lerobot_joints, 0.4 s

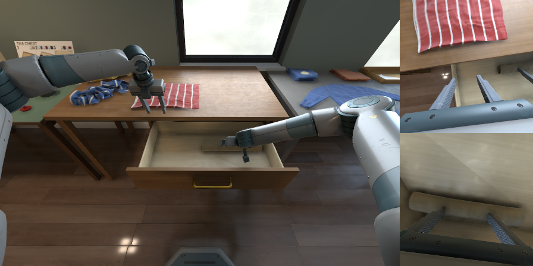R joints 86 32 -125 101 -146 53 100, 703 -194 660, 57 0 -82, 0 100 0, 128. L joints 98 36 -98 93 85 -79 -123, 713 207 899, 24 0 -97, -1 -100 0, 64. Torso joints 602. Base. Head 0 45. Camera 137 0 1329, 70 0 -71, 0 -100 0
{"right_j1.pos": 86.1, "right_j2.pos": 32.2, "right_j3.pos": -124.6, "right_j4.pos": 101.1, "right_j5.pos": -145.8, "right_j6.pos": 53.1, "right_j7.pos": 100.3, "right_grip.pos": 100, "left_j1.pos": 98.4, "left_j2.pos": 36.5, "left_j3.pos": -97.6, "left_j4.pos": 93.2, "left_j5.pos": 84.6, "left_j6.pos": -79.1, "left_j7.pos": -122.8, "left_grip.pos": 50, "t1.pos": 602.0, "forward.pos": 0.0, "left.pos": 0.0, "turn_left.pos": 0.0, "pan.pos": 0.1, "tilt.pos": 45.1}

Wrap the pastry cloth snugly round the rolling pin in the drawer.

{"right_j1.pos": 87.0, "right_j2.pos": 30.9, "right_j3.pos": -124.6, "right_j4.pos": 97.1, "right_j5.pos": -142.7, "right_j6.pos": 50.7, "right_j7.pos": 97.7, "right_grip.pos": 100, "left_j1.pos": 98.4, "left_j2.pos": 36.5, "left_j3.pos": -97.6, "left_j4.pos": 93.2, "left_j5.pos": 84.6, "left_j6.pos": -79.1, "left_j7.pos": -122.8, "left_grip.pos": 50, "t1.pos": 602.3, "forward.pos": 0.0, "left.pos": 0.0, "turn_left.pos": 0.0, "pan.pos": 0.1, "tilt.pos": 44.9}
